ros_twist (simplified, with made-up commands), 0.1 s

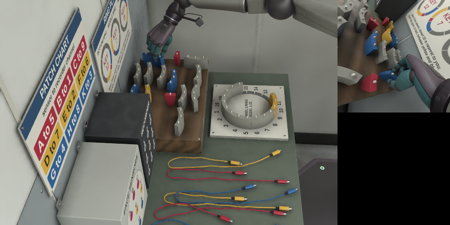R 786 -181 48, 24 0 -97, 50 86 12, 14, tips 15 27 124, 15 67 125, 6 44 74, -10 40 66, -21 39 59. Base. Camera 522 1101 1064, 13 -69 -71, -99 -12 -7

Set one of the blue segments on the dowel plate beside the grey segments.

twist: {linear: {x: 0.000, y: 0.000, z: 0.000}, angular: {x: 0.00, y: 0.00, z: 0.00}}
gripper: {position: 0.012}
thumb: {thumb_x: 0.001, thumb_y: 0.024, thumb_z: 0.000}
index: {index_x: 0.001, index_y: -0.024, index_z: 0.000}
middle: {middle_x: 0.000, middle_y: 0.000, middle_z: 0.000}
ring: {ring_x: 0.000, ring_y: 0.000, ring_z: 0.000}
little: {little_x: 0.000, little_y: 0.000, little_z: 0.000}
cmd_vel: {linear: {x: 0.000, y: 0.000}, angular: {z: 0.00}}
